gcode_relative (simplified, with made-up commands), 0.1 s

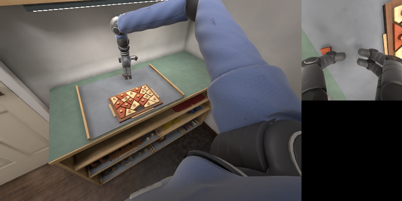R 890 -293 893, 1 0 -100, -93 38 -1, 29, tips 0 -27 158, 15 25 160, -15 25 160. Base. Camera 126 -47 1434, 59 -35 -73, -51 -86 0

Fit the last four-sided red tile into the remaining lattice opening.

G91 G1 X22.1 Y-1.6 Z-1.4 A-0.2 B0.3 C0.2 S29.2
